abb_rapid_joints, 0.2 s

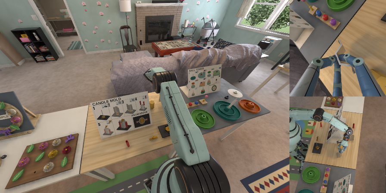R joints 19 62 56 -35 73 -85, 528 -343 130, -36 -47 -80, 6 85 -53, 0, tips 0 -6 145, 9 6 146, -5 2 146. Torso joints 309. Base. Camera 40 168 784, 60 -36 -71, -52 -86 0
MoveAbsJ [19.5,62.1,55.8,-34.5,73.0,-85.2], vmax, fine, tool0;
g_MoveTo 0.0;
Set_thumb [0.0,-6.2,145.5];
Set_index [8.9,5.7,146.4];
Set_middle [-5.5,2.1,145.9];
Set_torso [308.7];
Set_base [0.0,0.0,0.0];

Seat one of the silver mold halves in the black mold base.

MoveAbsJ [22.2,60.4,58.3,-29.2,79.0,-75.8], vmax, fine, tool0;
g_MoveTo 26.9;
Set_thumb [0.0,15.4,130.3];
Set_index [-20.3,-11.9,122.2];
Set_middle [22.3,-13.6,121.2];
Set_base [-0.1,-0.1,0.0];
